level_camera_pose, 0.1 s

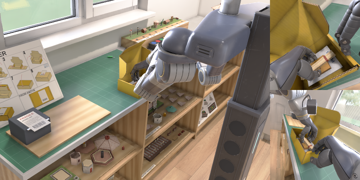R 184 741 1511, -31 87 -39, -91 -39 -14, 15, tips 15 32 124, 21 62 125, 4 62 125, -12 63 122, -27 65 109. L 85 769 1436, 0 100 0, 81 0 -58, 36, tips 15 -21 125, 21 -72 125, 4 -72 125, -13 -72 122, -28 -75 110. Base. Camera 1572, 3 50 86, 100 -6 0
R546685628469587461409461486015t500500500i500500500m500500500r500500500l500500500 L521692609500600500581500442036t500500500i500500500m500500500r500500500l500500500 B500500500

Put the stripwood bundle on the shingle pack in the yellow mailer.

R546685628470587461408463486012i499492498m500500499 L522686608497600502581503442036t500501500
